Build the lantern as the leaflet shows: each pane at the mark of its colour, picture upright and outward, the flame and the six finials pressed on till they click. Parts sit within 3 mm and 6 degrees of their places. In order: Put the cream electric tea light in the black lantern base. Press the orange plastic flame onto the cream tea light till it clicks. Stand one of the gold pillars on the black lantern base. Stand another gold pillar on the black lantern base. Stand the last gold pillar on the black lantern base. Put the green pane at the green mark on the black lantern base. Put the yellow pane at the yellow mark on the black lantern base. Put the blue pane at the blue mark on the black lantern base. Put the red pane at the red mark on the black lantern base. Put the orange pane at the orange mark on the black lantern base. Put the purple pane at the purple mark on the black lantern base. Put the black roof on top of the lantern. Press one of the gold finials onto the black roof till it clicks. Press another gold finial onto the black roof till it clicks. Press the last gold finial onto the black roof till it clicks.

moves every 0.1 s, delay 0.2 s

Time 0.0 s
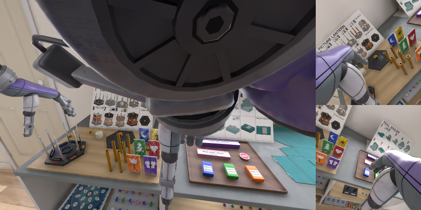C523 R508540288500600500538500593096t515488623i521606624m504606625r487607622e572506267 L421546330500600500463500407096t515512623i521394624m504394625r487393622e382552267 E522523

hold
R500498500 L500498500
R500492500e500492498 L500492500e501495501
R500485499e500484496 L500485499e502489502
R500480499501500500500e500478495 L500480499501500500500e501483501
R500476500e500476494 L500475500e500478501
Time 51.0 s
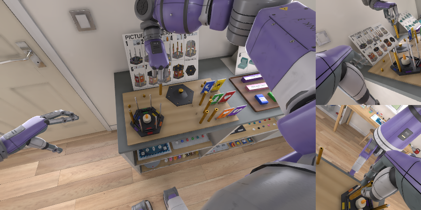C555 R500582341501600496523496403002t516537624i524554625m505554625r490543556e548524326 L422599292538588527466540415096t515512623i521394624m504394625r487393622e416590195 E479555

R459486493
R472493496499500501500
R485506498
R495514499
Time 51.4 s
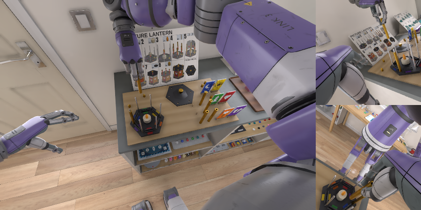C555 R479574338501600494523494403002t516537624i524553625m505554625r490543556e528521324 L422599292538588527466540415096t515512623i521394624m504394625r487393622e416590195 E479555

R499514500
R500510501t498516494
hold
hold
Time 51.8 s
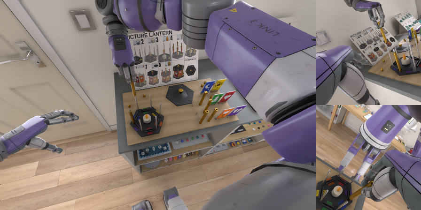C555 R475578337500600493523493403002t516537624i524553625m505554625r490543556e523524323 L422599292538588527466540415096t515512623i521394624m504394625r487393622e416590195 E479555

hold
R501503500501500500500
R501506499502500501500
R500507499502500501500
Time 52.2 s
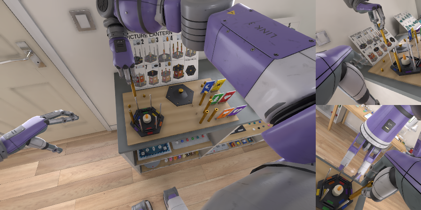C555 R475579338500600493523494403002t515537624i524553625m505554625r490543556e523524323 L422599292538588527466540415096t515512623i521394624m504394625r487393622e416590195 E479555

R500508500502500501500
R500510500
R500511500
R500516500
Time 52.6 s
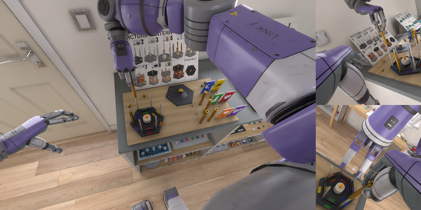C555 R475583337499600496523497403002t515537624i524553625m505554625r490543556e525526323 L422599292538588527466540415096t515512623i521394624m504394625r487393622e416590195 E479555

R500522500
R500531500
R500537500
R500541500
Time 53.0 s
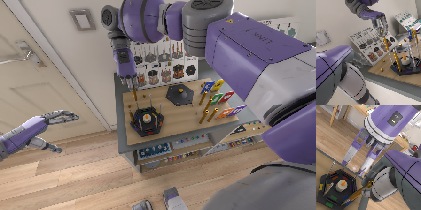C555 R475590337499600496524497403002t515537624i524553625m505554625r490543556e524529323 L422599292538588527466540415096t515512623i521394624m504394625r487393622e416590195 E479555

R500538500
R500531499
R500524499
R500515499501500500500
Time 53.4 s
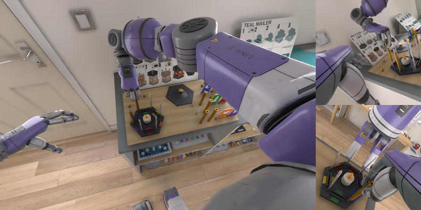C555 R475607338499600496523496403002t514536624i524553625m505554625r490543556e520539321 L422599292538588527466540415096t515512623i521394624m504394625r487393622e416590195 E479555

R500509500
hold
hold
R500500500
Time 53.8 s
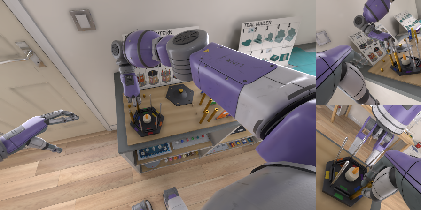C555 R475614337499600497523497403002t514536624i523553625m505554625r490543556e518543319 L422599292538588527466540415096t515512623i521394624m504394625r487393622e416590195 E479555

hold
Rt500512496i499495498m501493497
Rt500504499i500498500m500498499
Rt500499500i500501500m500501500
Rt500499500i500501500
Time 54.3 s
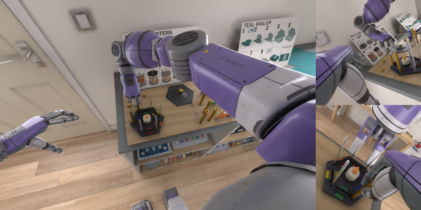C555 R475614337499600497523497403003t514536624i524553625m506555625r490543556e518543319 L422599292538588527466540415096t515512623i521394624m504394625r487393622e416590195 E479555

R500500500t500498500i500502500m500502500
Rt500498500i500503500m500502500
Rt500495500i500508500m499507500r500499502
Rt500494500i500509500m500509500r500499505
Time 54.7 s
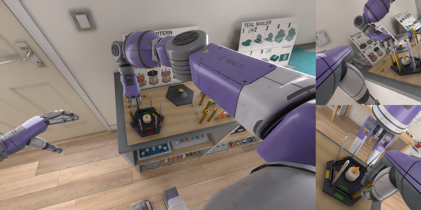C555 R475614337499600497523497403008t514533625i524555625m505557625r490543556e518543319 L422599292538588527466540415096t515512623i521394624m504394625r487393622e416590195 E479555

Rt500496500i500508500m501507500r500498506
Rt501498500r500498506
Rr500499505
hold
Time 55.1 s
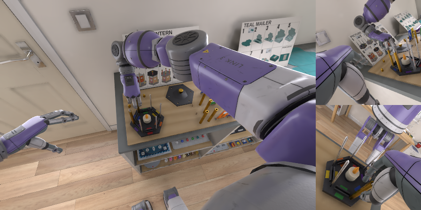C555 R475614337499600497523497403021t514528625i524564625m506565625r490541561e518543319 L422599292538588527466540415096t515512623i521394624m504394625r487393622e416590195 E479555

hold
Rr500500501
R500499500
hold
R500497500
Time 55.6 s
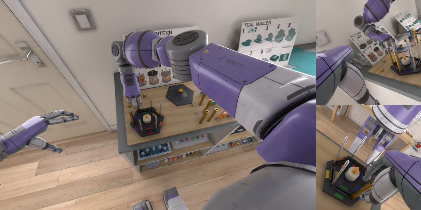C555 R475614337499600497523497403022t515528625i524565625m506565625r490540566e518543319 L422599292538588527466540415096t515512623i521394624m504394625r487393622e416590195 E479555

R500492500
R500484500
R501471500
R503461500
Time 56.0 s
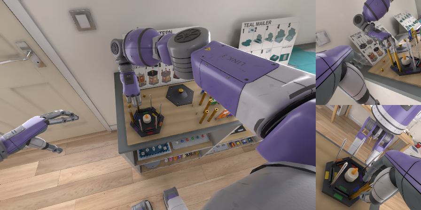C555 R475612337499600497523497403022t515528625i524565625m506565625r490540566e519542319 L422599292538588527466540415096t515512623i521394624m504394625r487393622e416590195 E479555

R511464498500499500500
R521474495500498500500
R534489494499497500500e539486508
R544500492499496500500
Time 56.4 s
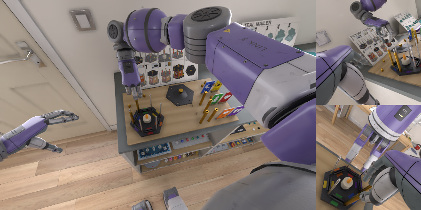C555 R478597337499600498525498403022t515528625i524565625m506565625r490540566e526533323 L422599292538588527466541415096t515512623i521394624m504394625r487393622e416590195 E479555

R549506491500495500500
R551507491500495499500
R551507491500495499500
R550507491500495500500
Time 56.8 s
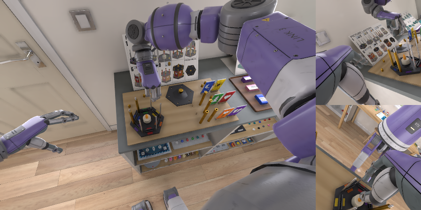C555 R501597333499600498532499405022t515528625i524565625m506565625r490540566e551529326 L422599292538588527466541415096t515512623i521394624m504394625r487393622e416590195 E479555

R551508490500495500500
R551507490500496499500
R551507491500495499500
R551507491500495499500
